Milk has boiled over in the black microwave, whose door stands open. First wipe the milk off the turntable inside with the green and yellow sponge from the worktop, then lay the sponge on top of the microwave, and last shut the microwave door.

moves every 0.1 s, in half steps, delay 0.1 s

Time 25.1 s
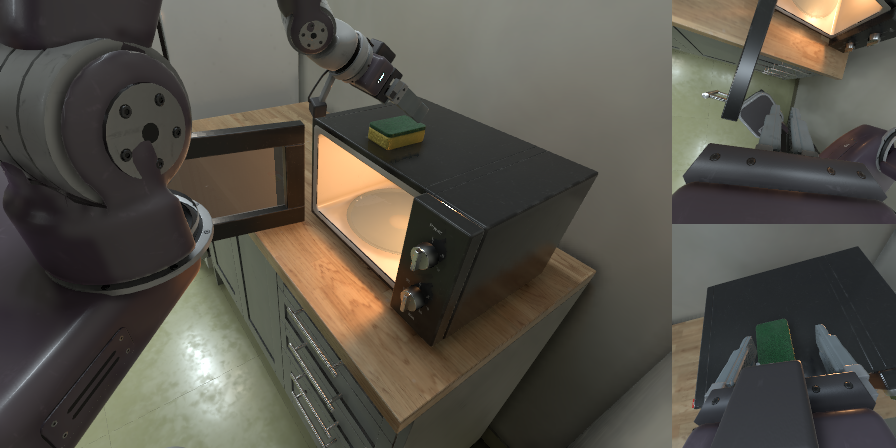C538 R536552402573558537545500411086e478460349 L423555393547588491558461428004e377453356

R594498406500532500500 L468572599472460497500
R591500398500532500500 L469570593472462497500
R583496393500534498500 L470568579472464497500
R576496388498534498500 L485564539476468497500
R570496386498532500500 L502556498482474498500
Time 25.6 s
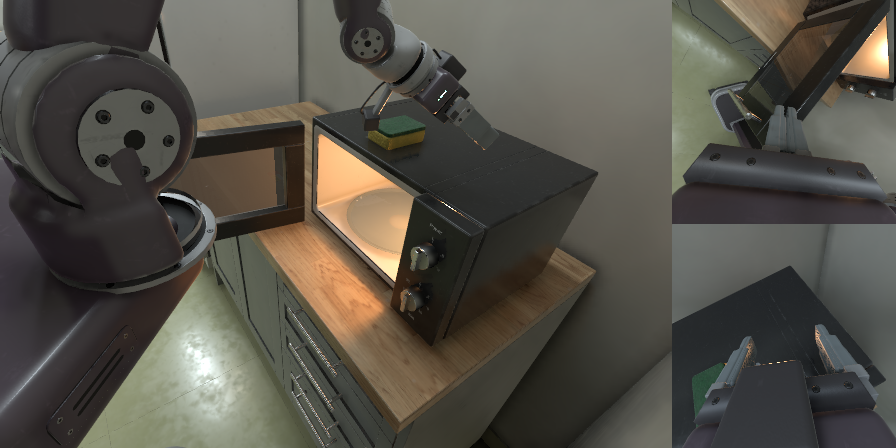C538 R559552377580558515518500402086e487460341 L417574414553583484575445463004e376470383

R565498379500532500500 L516536464490482499500
R561498376500532498500 L525516441498490498500
R550498385500530498500 L535504426502494496500
R540498398498528500500 L544500419503496494500
R529498423498522500500 L557498410503498492500
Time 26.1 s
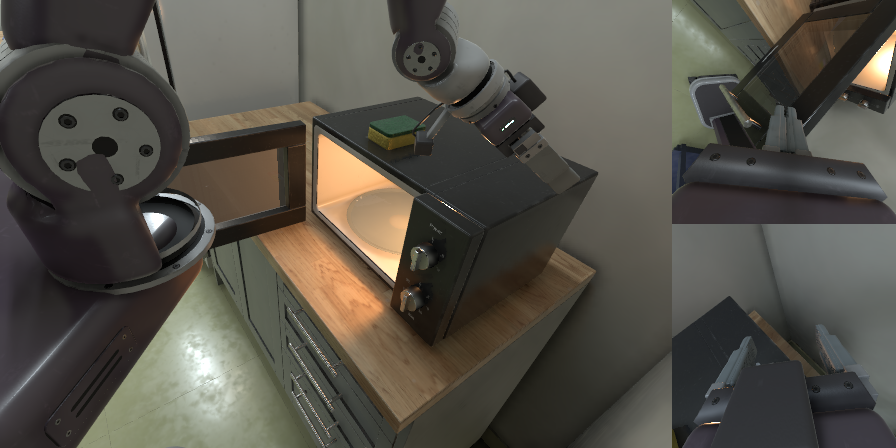C538 R573552348581558494492500400086e495460332 L425579399557581487576441472004e381470379

R518498450500514500500 L570498406505496493500
R507498475 L582498407505496493500
L589498414505496491500
L598496423505496491500
R496496498 L607496434505496491500
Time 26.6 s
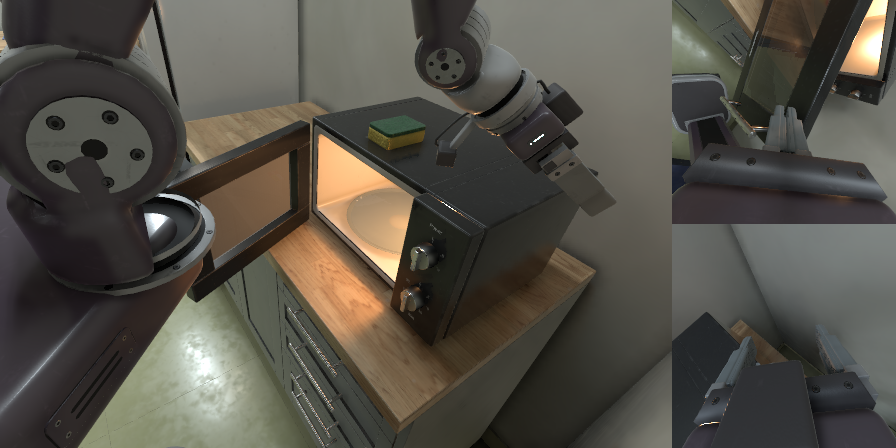C538 R576552341581558489486500401086e497460331 L447580377562578493574438473004e396468365

L613496445505496491500
L618496456505496491500
L621496468505494491500
L625494479507494491500
L624494491507494491500
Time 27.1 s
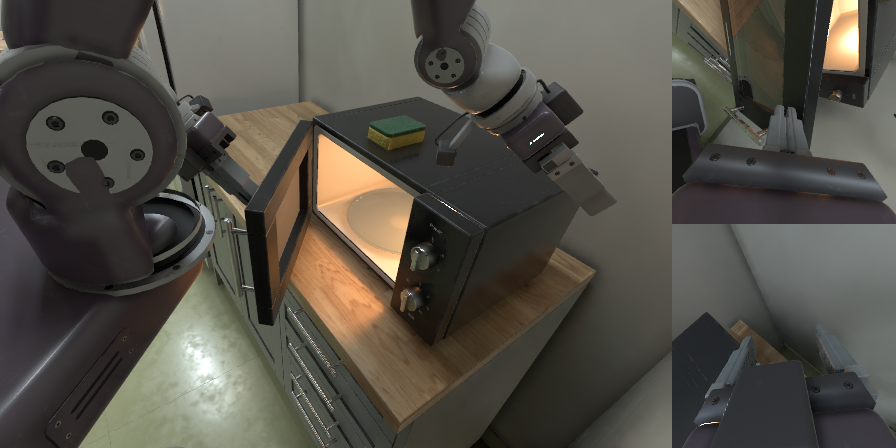C538 R576552341581558489486500401086e496460330 L478580366567574500571435473004e412474353

L621494500507494491500
L608494509505494491500
L593494515505496493500
L576494521505496493500
L564494522505496495500
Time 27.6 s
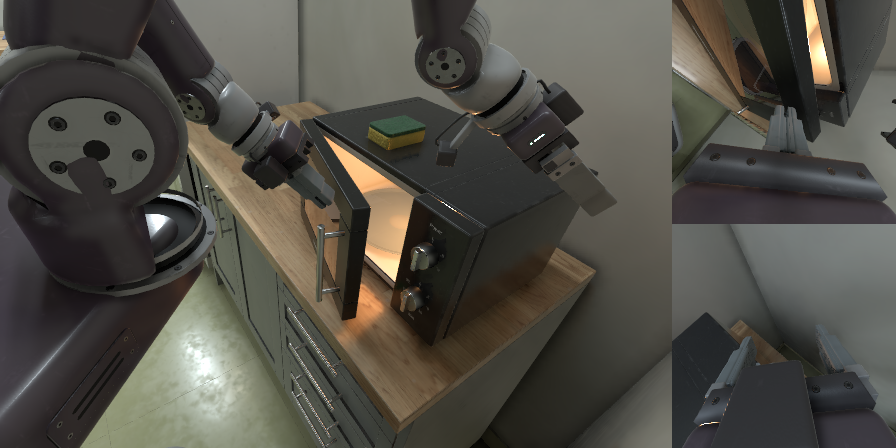C538 R576552341581558489486500401086e496460330 L504580368571570506569433473004e424483350

L552492520505496495500
L544494517
L535494514502498496500
L529494513502498496500
L523494513502498496500
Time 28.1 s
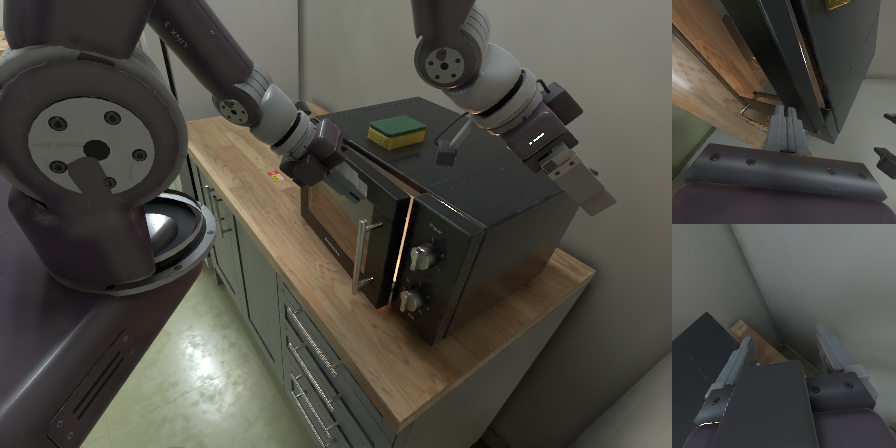C538 R576552341581558489486500401086e496460330 L515579372572568510568432473004e428488351

L519498512
L519496512502498498500
L519496512502498498500
R500500500 L524496515
L530496518
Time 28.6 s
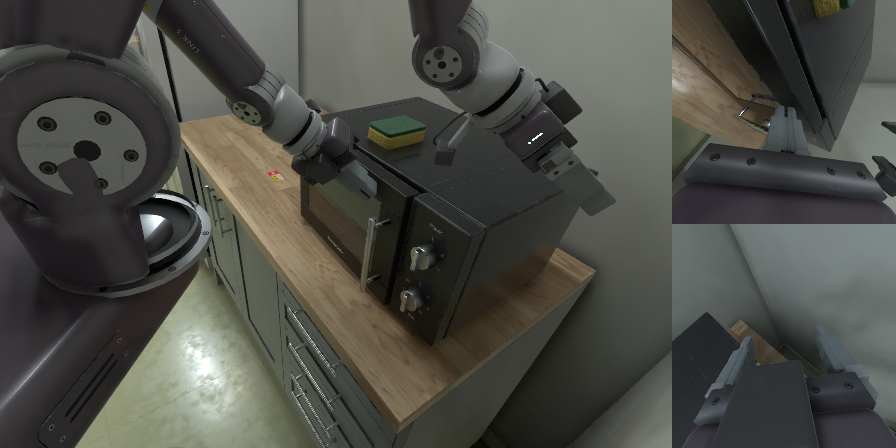C538 R575551340581558489486501401086e496460330 L518579374572568511568432473003e430491352

L532496522
L532498522
L528498519502498496500
L528498519
R509506509
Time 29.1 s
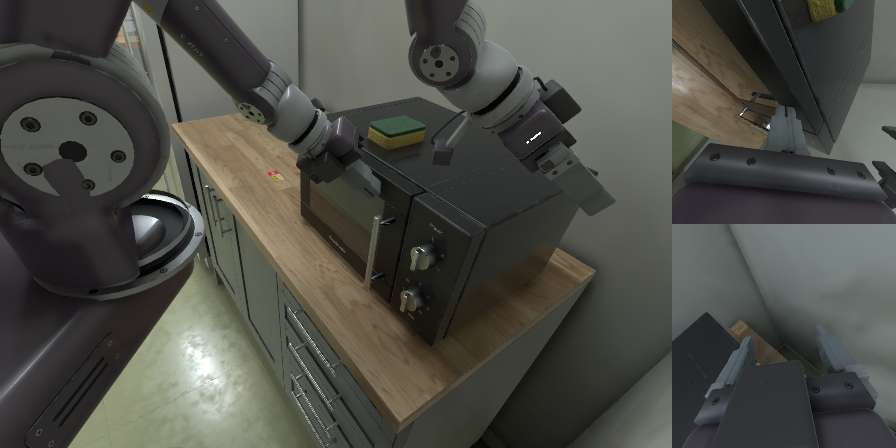C538 R574551340581558489486501401086e496460330 L520579375572568511568432472002e432493352

hold
hold
hold
R511506507
R513508510
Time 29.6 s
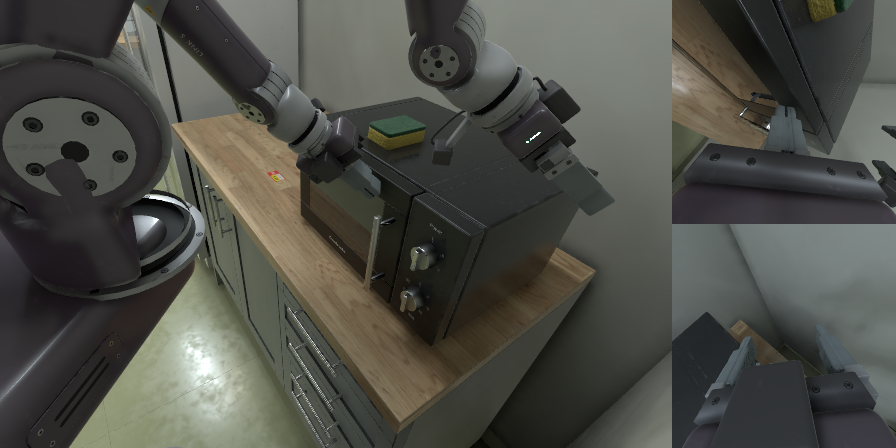C538 R575551340581558489486501401086e497461331 L520579375572568511568432472002e432492353

R515510512
R514510514
hold
hold
hold
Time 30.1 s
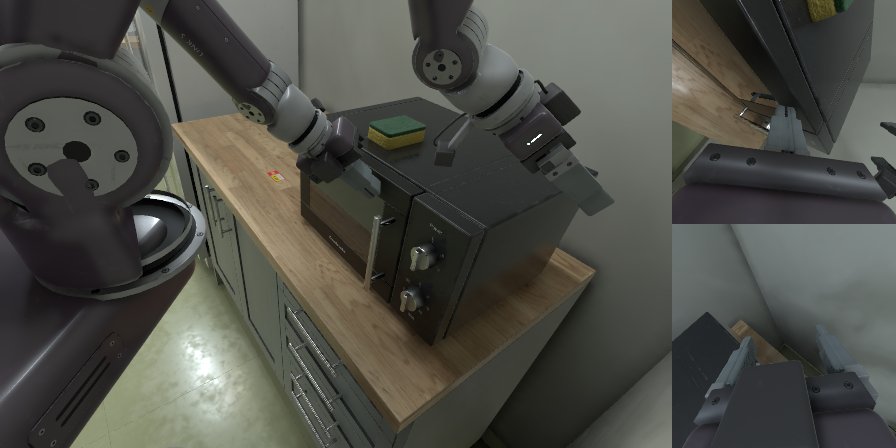C538 R576552341581558489486501401086e498461332 L520579375572568511568432472002e432492353

L506494503
L482488486500498496540
L452470466500500498540
L428450449500500498540e453432468
R487490494500500498500 L412436441502500498540e444422465
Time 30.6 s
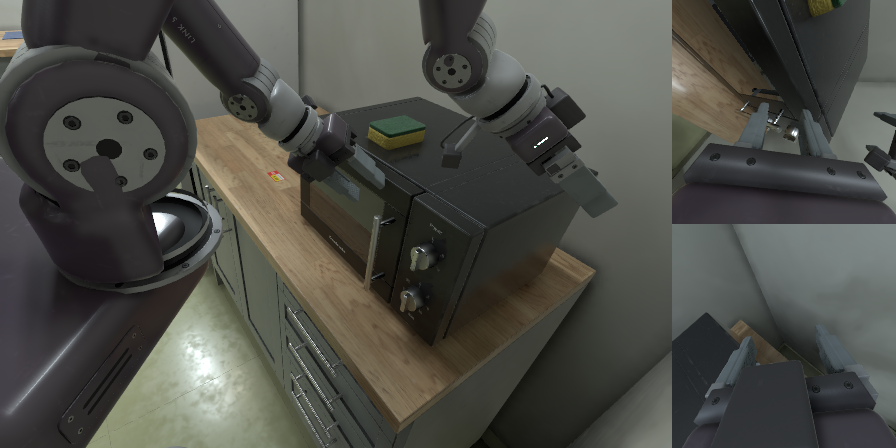C538 R578554343581558489486500401086e498461332 L513574370573567511567431473062e424483348

R489492493 L414432441502500500532e440426463
L435444454e447440470
L457460469e462458479
L480480485
hold
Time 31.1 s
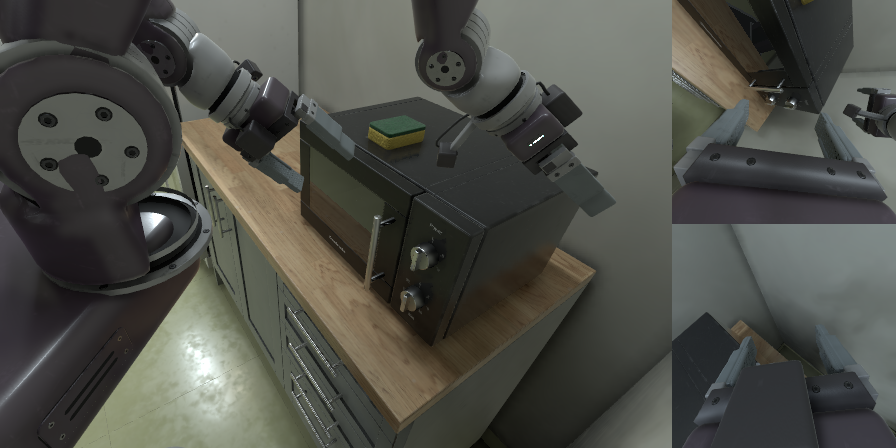C538 R577553342581558489486500401086e498461332 L498562360573567512567431472094e412469341

R496498500
hold
hold
R496496500
L496496498
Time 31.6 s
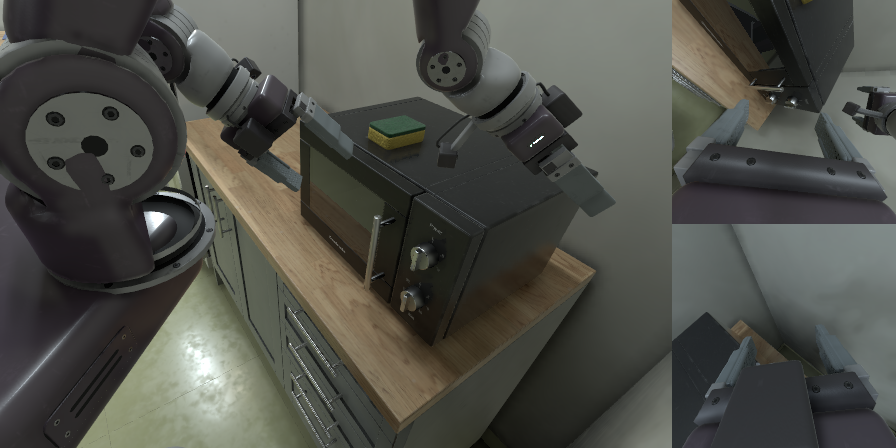C538 R577553342581558489486500401086e498461332 L498562360573567512567431472094e412469341

L497496496
L496496498
hold
hold
L496498498
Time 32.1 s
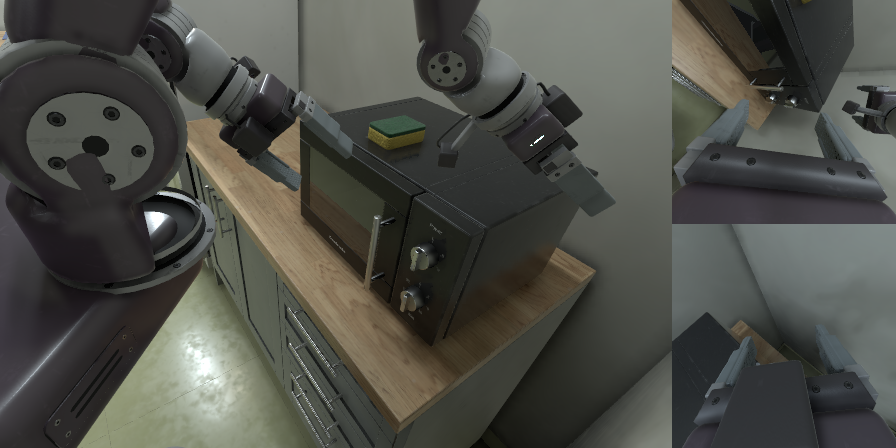C538 R577553342581558489486500401086e498461332 L498561360573567512567432472094e412469341

hold
hold
hold
hold
hold
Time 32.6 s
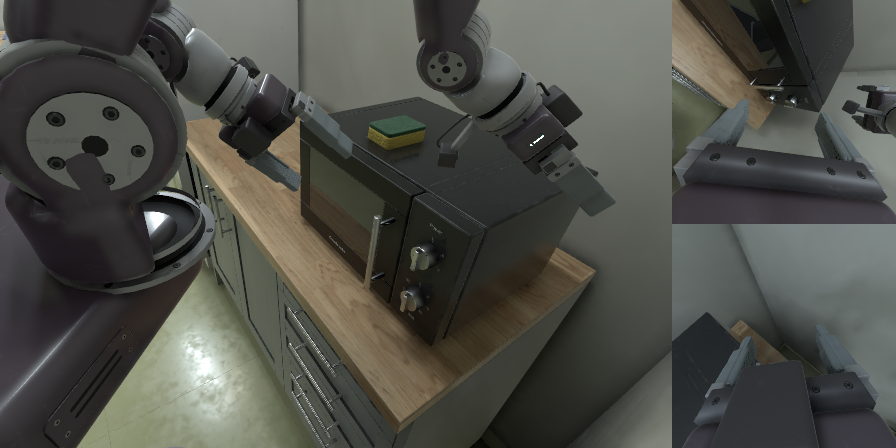C538 R577553342581558489486500401086e498461332 L498562359573567512567431472094e412469341

hold
hold
hold
hold
hold
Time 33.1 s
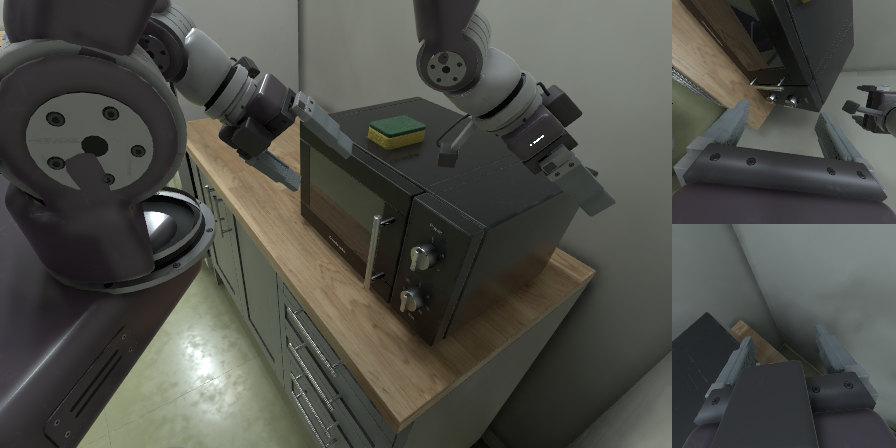C538 R577553342581558489486500401086e498461332 L497562359573567512567431472094e412469341

hold
hold
hold
hold
hold
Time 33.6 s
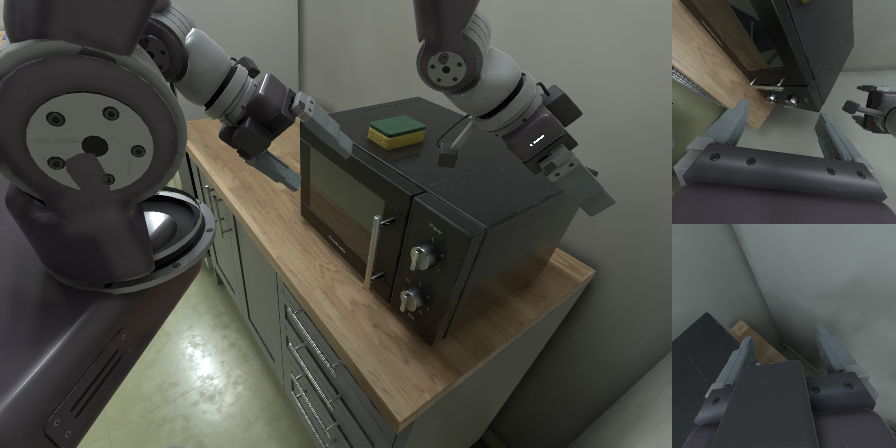C538 R577553342581558489486500401086e498461332 L497562359573567512567431472094e412469341

done
